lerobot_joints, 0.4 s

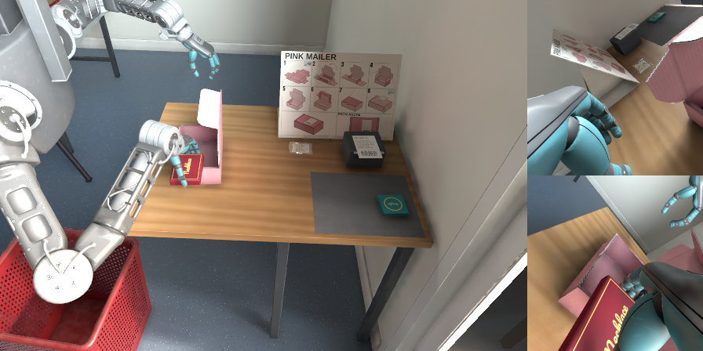R joints 29 49 -41 134 64 -71 -28, 389 -94 112, 24 -2 -97, 8 100 0, 96, tips 16 -20 118, 21 110 121, 4 108 124, -12 108 121. L joints 30 85 -29 133 67 -63 37, 449 304 188, -1 0 -100, -98 22 1, 36, tips 15 -22 124, 21 -72 126, 4 -72 125, -13 -72 122. Torso joints 295. Base. Camera 491 -911 861, 11 71 -70, 99 -13 2
{"right_j1.pos": 28.6, "right_j2.pos": 49.0, "right_j3.pos": -41.0, "right_j4.pos": 133.5, "right_j5.pos": 63.7, "right_j6.pos": -71.3, "right_j7.pos": -27.7, "right_grip.pos": 100, "right_thumb_x.pos": 16.0, "right_thumb_y.pos": -20.1, "right_thumb_z.pos": 118.5, "right_index_x.pos": 20.9, "right_index_y.pos": 110.3, "right_index_z.pos": 121.4, "right_middle_x.pos": 4.2, "right_middle_y.pos": 108.5, "right_middle_z.pos": 124.0, "right_ring_x.pos": -12.2, "right_ring_y.pos": 107.9, "right_ring_z.pos": 120.9, "left_j1.pos": 29.6, "left_j2.pos": 85.4, "left_j3.pos": -29.1, "left_j4.pos": 133.1, "left_j5.pos": 66.7, "left_j6.pos": -62.9, "left_j7.pos": 37.2, "left_grip.pos": 37, "left_thumb_x.pos": 14.6, "left_thumb_y.pos": -21.6, "left_thumb_z.pos": 124.1, "left_index_x.pos": 21.3, "left_index_y.pos": -72.3, "left_index_z.pos": 125.6, "left_middle_x.pos": 3.7, "left_middle_y.pos": -72.2, "left_middle_z.pos": 124.8, "left_ring_x.pos": -12.7, "left_ring_y.pos": -72.4, "left_ring_z.pos": 121.7, "t1.pos": 294.9, "forward.pos": 0.0, "left.pos": 0.0, "turn_left.pos": 0.0}

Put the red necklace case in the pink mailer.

{"right_j1.pos": 35.4, "right_j2.pos": 33.3, "right_j3.pos": -50.5, "right_j4.pos": 127.2, "right_j5.pos": 53.0, "right_j6.pos": -76.3, "right_j7.pos": -20.8, "right_grip.pos": 100, "right_thumb_x.pos": 12.0, "right_thumb_y.pos": -11.1, "right_thumb_z.pos": 120.5, "right_index_x.pos": 21.0, "right_index_y.pos": 98.3, "right_index_z.pos": 124.8, "right_middle_x.pos": 4.1, "right_middle_y.pos": 99.4, "right_middle_z.pos": 126.0, "right_ring_x.pos": -11.8, "right_ring_y.pos": 100.2, "right_ring_z.pos": 122.8, "left_j1.pos": 29.5, "left_j2.pos": 85.5, "left_j3.pos": -29.1, "left_j4.pos": 133.1, "left_j5.pos": 66.7, "left_j6.pos": -62.7, "left_j7.pos": 37.2, "left_grip.pos": 37, "left_thumb_x.pos": 14.9, "left_thumb_y.pos": -20.9, "left_thumb_z.pos": 124.0, "left_index_x.pos": 21.4, "left_index_y.pos": -72.2, "left_index_z.pos": 125.7, "left_middle_x.pos": 3.7, "left_middle_y.pos": -72.8, "left_middle_z.pos": 124.7, "left_ring_x.pos": -12.7, "left_ring_y.pos": -72.1, "left_ring_z.pos": 121.7, "t1.pos": 294.9, "forward.pos": -0.1, "left.pos": 0.1, "turn_left.pos": 0.0}
